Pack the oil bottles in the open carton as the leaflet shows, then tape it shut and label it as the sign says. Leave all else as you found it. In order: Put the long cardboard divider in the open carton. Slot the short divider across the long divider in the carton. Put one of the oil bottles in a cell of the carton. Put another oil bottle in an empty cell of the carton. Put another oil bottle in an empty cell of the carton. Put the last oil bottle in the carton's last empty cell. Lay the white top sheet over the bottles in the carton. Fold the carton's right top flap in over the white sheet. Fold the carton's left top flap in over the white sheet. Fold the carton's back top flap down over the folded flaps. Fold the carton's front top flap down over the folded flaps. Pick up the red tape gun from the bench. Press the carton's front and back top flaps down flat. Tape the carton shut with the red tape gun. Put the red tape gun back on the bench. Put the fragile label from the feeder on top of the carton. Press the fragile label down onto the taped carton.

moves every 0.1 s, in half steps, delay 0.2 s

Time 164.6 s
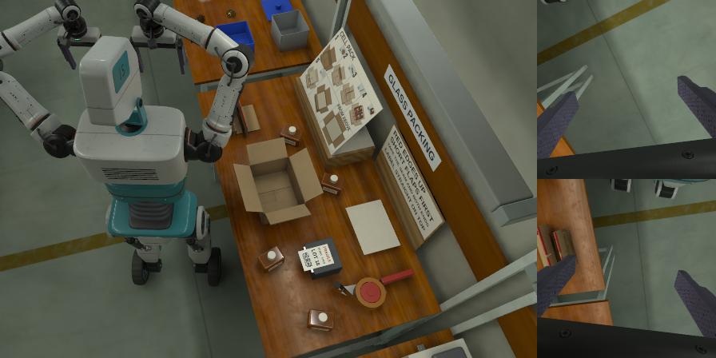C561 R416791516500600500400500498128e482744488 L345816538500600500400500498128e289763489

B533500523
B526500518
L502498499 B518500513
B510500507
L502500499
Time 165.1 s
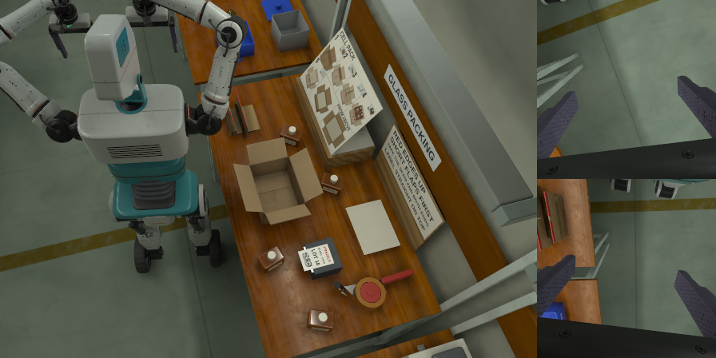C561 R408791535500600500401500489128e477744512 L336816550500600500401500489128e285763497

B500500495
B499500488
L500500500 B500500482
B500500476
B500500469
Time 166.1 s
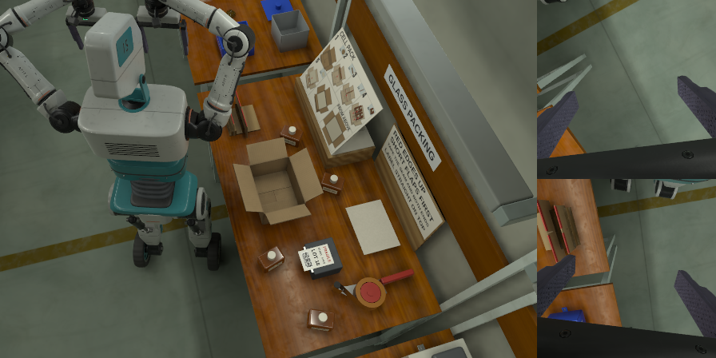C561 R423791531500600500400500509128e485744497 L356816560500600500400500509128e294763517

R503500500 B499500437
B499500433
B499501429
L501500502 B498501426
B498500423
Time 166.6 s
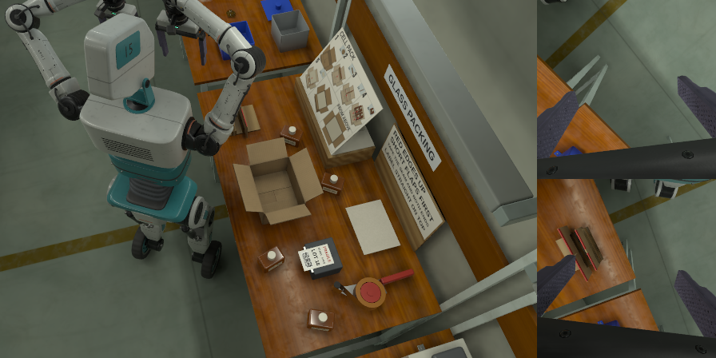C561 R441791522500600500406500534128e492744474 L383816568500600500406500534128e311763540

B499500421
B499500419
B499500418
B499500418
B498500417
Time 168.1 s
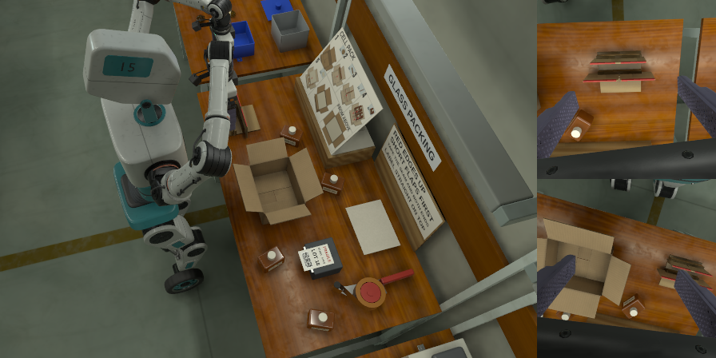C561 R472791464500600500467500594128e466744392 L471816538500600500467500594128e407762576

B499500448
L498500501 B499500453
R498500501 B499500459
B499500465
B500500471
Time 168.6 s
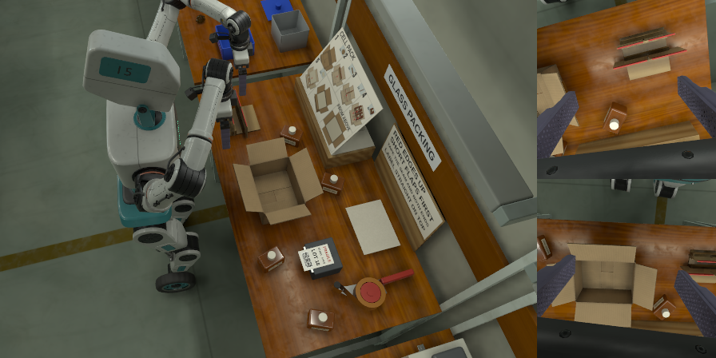C561 R472791448500600500487500599128e452744380 L485816521500600500487500599128e430763571

R501500502 B500500477
L501500502 B500500484
L500500503 B500500490
hold
hold
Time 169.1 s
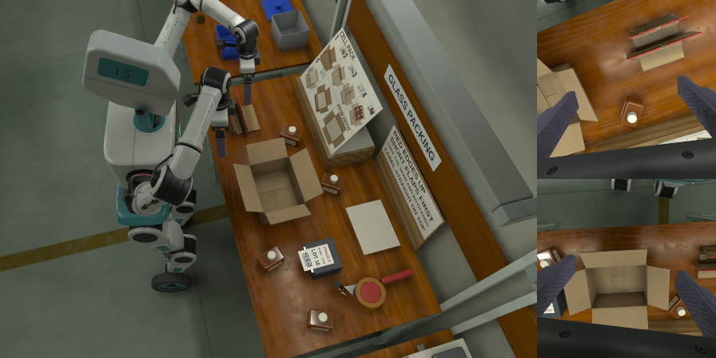C561 R471791443500600500494500600128e445744376 L489816515500600500494500600128e438763568

R502504503500502500460 L498496501500498500500
R508522517504512495460 L484480505493488500500
R515542534508524491460 L467464510486476498500
R521554544510530490500e514506505 L454458519483470498500
R522558549511532492500e520508507 L448462527483468500500
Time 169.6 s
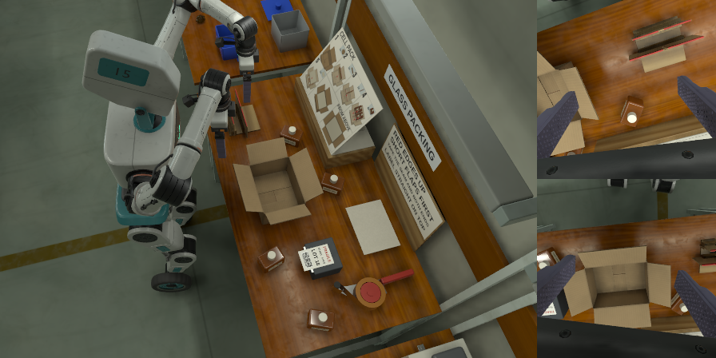C561 R473796447503600503503497600128e446744376 L486812516501600495484505599128e434763572

R524562552515532494460e514504512 L445482534485466504500
R523564553515532494460 L446504541486466505500
R521566554515532496460 L451526542488466507500
R522566559517532500480 L460546540490466507500e465572547
R525568559517532502500 L473560533493466508500e475576539
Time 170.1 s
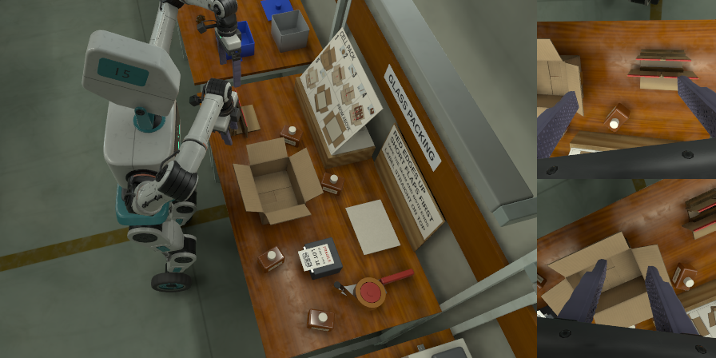C561 R479814461512599512533484593031e450745381 L471810525503598481453518587128e419774585

R523570560518530504500 L481564524494464509500e480570530
R519570561518530507500 L489564518497464510500
R517568562519530508500 L495562514499464508500
R517566565518528511500e527516549 L497560510499464508500
R515566566518528514500e529520551 L500558507502464509500
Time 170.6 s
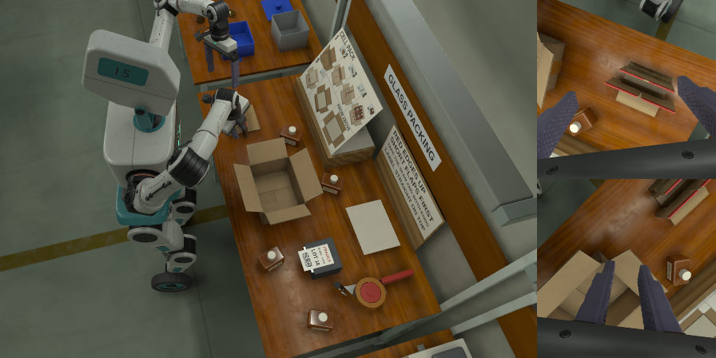C561 R485833478512596524560473576031e457747393 L467827532503597477425517564128e413792593

R515564566518528517500e535528549 L500554507502466509500
R514562565518526517500 L504552505503466508500
R513560563517524520500 L504548505506464508500
R512558562517524522500 L502544503506464508500
R512556562517522522500 L505542504508464507500
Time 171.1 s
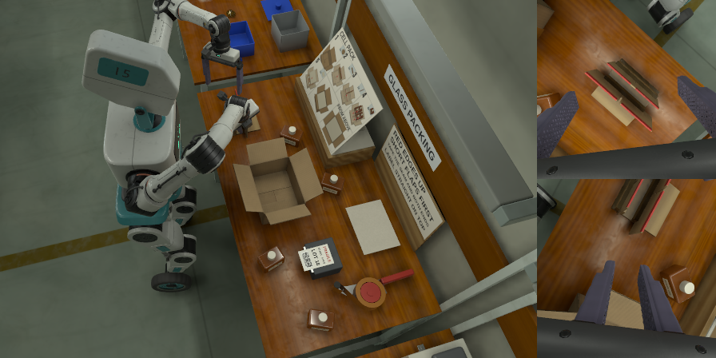C561 R489853498503592538583476551031e467756406 L467843534502598481406508532128e411798594

R508554560515520524500 L505540504508466507500
R505552556514520525500 L502536503509466506500
R503550553513518528500 L502534503509466506500
R499546546512516526500 L502530503511468504500
R497540535510514523500 L504526502511472504500
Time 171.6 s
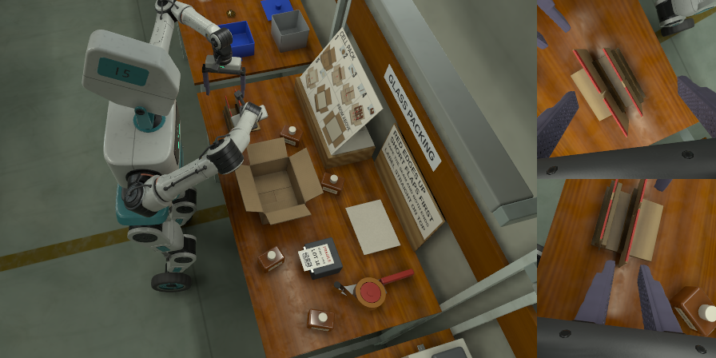C561 R490866513490586549594491534031e479774415 L468853535501599489400501503128e414797594

R497522520507508512500 L503514500507484502500
R498506507502502503500 L500504500
L498500501
L498500501499500498500
hold
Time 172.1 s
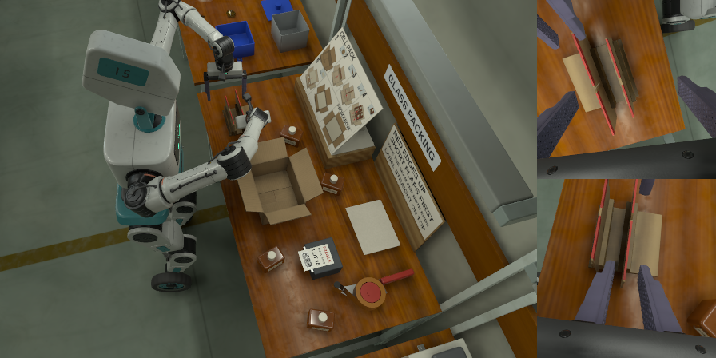C561 R489871518485583554596500527031e482782416 L468856535500600495401500489128e417796593

hold
R496526518
R491552534
R490560540
R493550533
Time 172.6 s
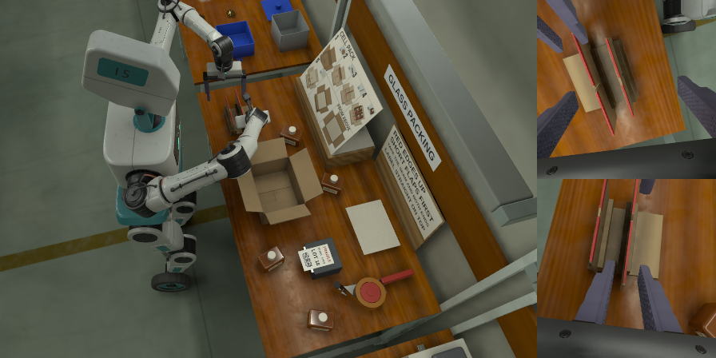C561 R488879523484583554596500527031e482787420 L468856535501600494401500489128e416796593

R494530519
hold
hold
R500500500500500500470
R500500500
hold
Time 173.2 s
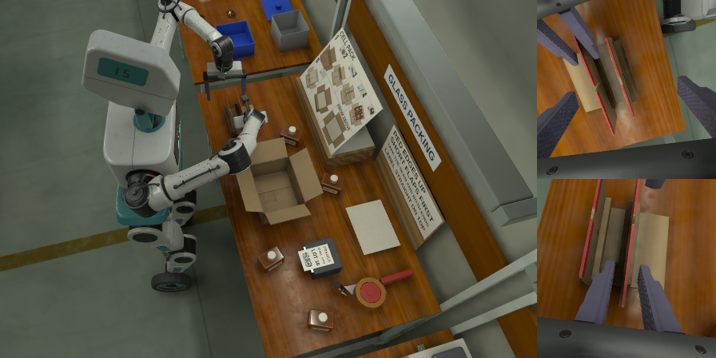C561 R487884526484583554596500527031e482792426 L468856535501600494401500489128e416796593

hold
hold
hold
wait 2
R500458500 L521500521498488501500
R502414499503502500500 L541502544498478501500
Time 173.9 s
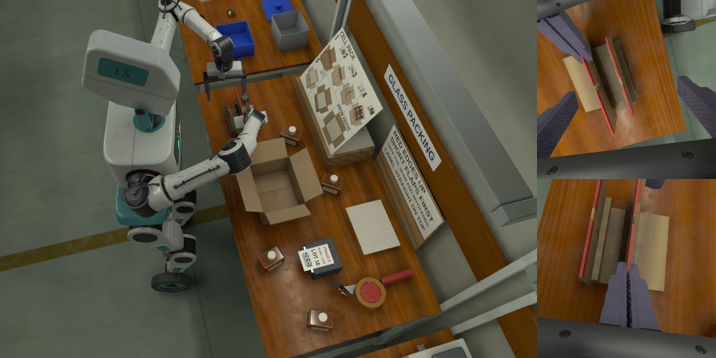C561 R487884526484583554596500527002e482792426 L468856535501600494401500489128e416796593

R504396489507502500500 L549504555497474502500
R509396476514502499500 L552504559497472502500
R515402456517502500500 L549502551498474501500
R520410440516502501500 L539500541500480500500
R523422427512502503500e497474400 L523500523502488499500
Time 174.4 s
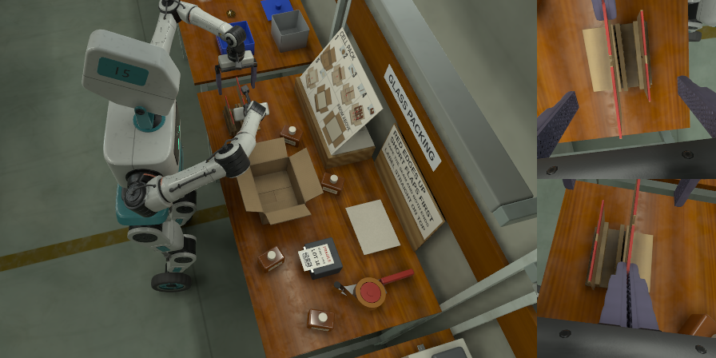C561 R490856519487577563597496525002e481778411 L482857550500600491407497464128e417798593

R526434418510502503500
R528446411508502501500
R532454406506502501500
R533468402504504502500
R535482398501504502500
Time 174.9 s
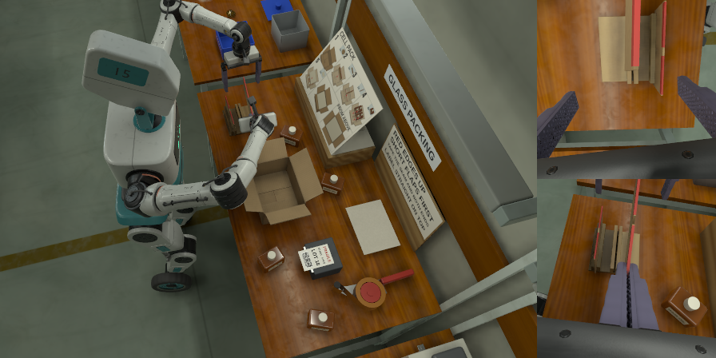C561 R498839495488571570598495521002e479774383 L484857552501600492408498461128e417798593

R537496397498504501500e476512423
R537506397496504501500e475510434
R538514398494504502500e476516438
R540520397491504502500e476518445
R541526396490506500500e478516454
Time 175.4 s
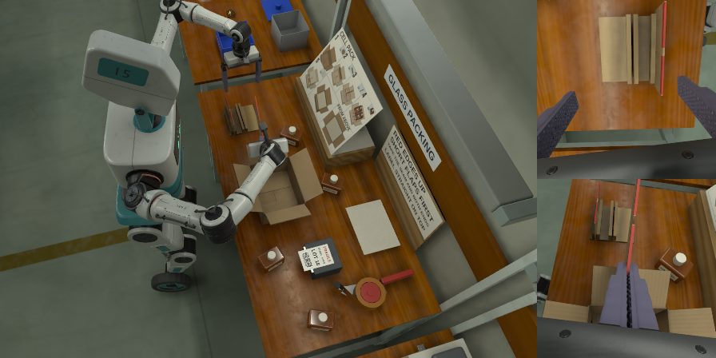C561 R508840466490572569598497517002e472778361 L484857552501600492408498461128e417797593

R540526397488506501500e478512461
R538530398486506501500e481510469
R538536401483506500500e486508478
R533542417484506502500
R526544438486506501500
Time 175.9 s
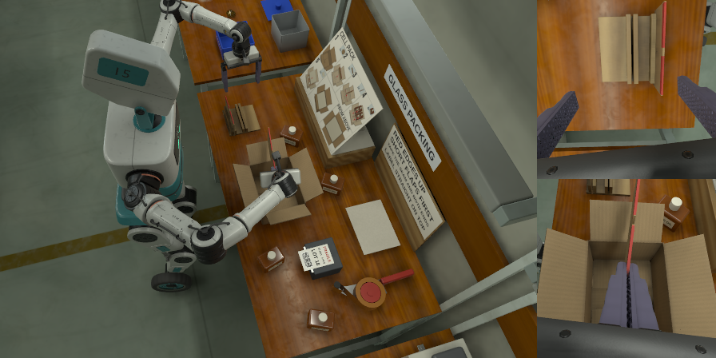C561 R519848438494580560599499512002e467782350 L484857552501600492408498461128e417797593

R513530465
hold
hold
hold
hold
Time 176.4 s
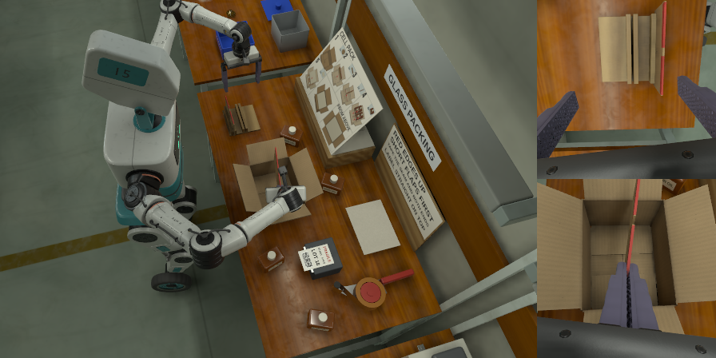C561 R521853432495583556600500510002e467784349 L484857552501600492408498461128e417797593

hold
R501500502
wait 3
R500524503
R500550503500498500500
R504560502500492500500
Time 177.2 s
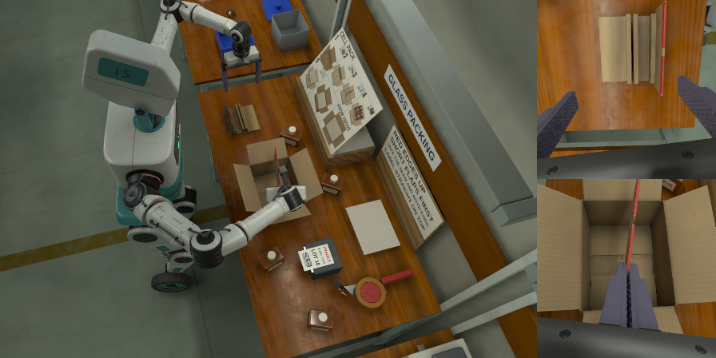C561 R522854432495582556600500510002e467784349 L484857552501600492408498461128e417797593

R508558501500486500500
R510558503500480500500e533532527
R511560502500478500500e533534530
R507566500500484500500e525534523
R503566500
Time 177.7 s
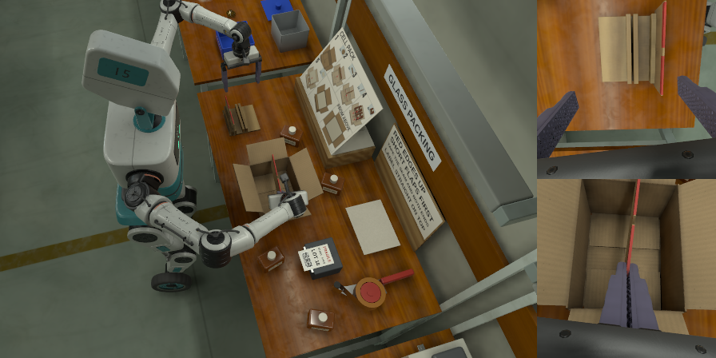C561 R523870433487582555597500523002e475793354 L484857552501600492408498461128e417797593

R500554500
R502538499
R500520500
hold
R500502500
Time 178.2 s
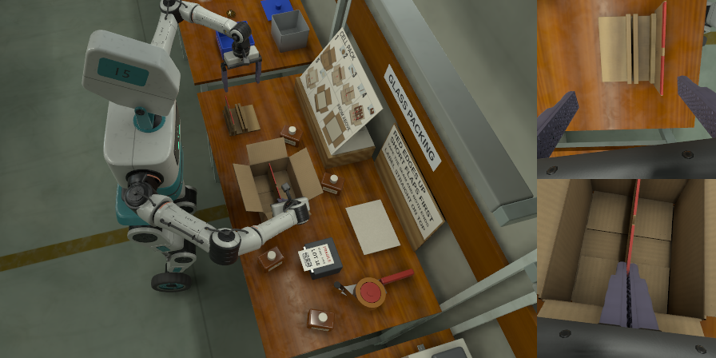C561 R524884433484582555596500527002e477800357 L484857552501600492408498461128e417797593

R500502500500500500500
L498502494501500502460
L485518471504504502460
L472534443506508501460
L465538424508510501500
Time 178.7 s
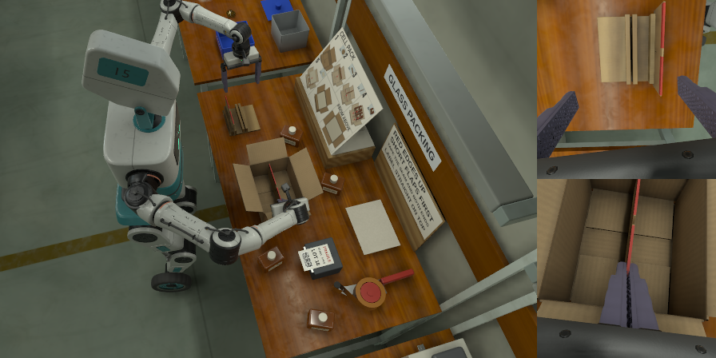C561 R524884433485583554596500527002e477800357 L482859549500600493407497462128e418797593

L463536418507512500460
L470540430504512499460
L477540450503510500460
L488526474500506500471
hold
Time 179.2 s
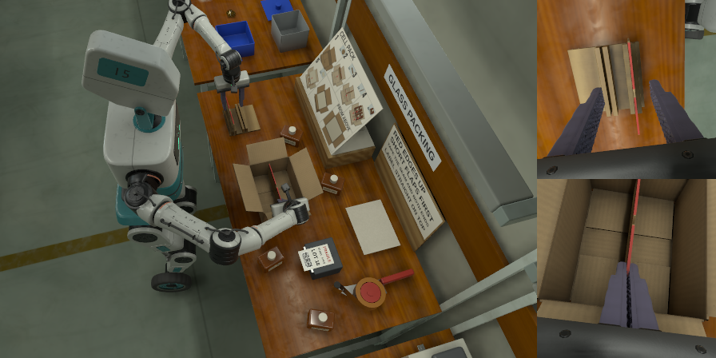C561 R524884433485583554596500527002e477800357 L473870530500600500404500472031e428793589

hold
L500500500500500500500
L502500499
hold
L501504502
